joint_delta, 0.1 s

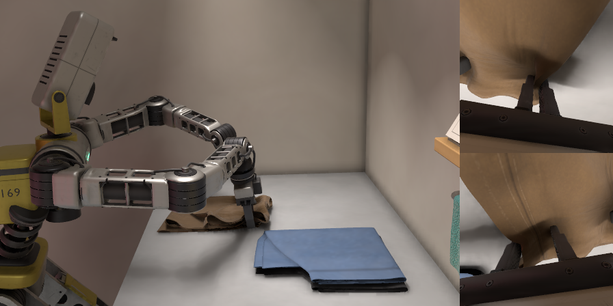R joints 87 21 -84 82 81 -84 74, 527 -42 798, 17 12 -98, 21 96 16, 46. L joints 102 30 -107 88 -92 60 -134, 562 95 803, 35 -16 -92, 25 96 -7, 11. Torso joints 241. Base. Camera 238 -1463 1350, 16 96 -24, 98 -18 -4

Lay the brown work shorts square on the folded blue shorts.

R492515503512499512493499 L498498500497501499499495 B500500500
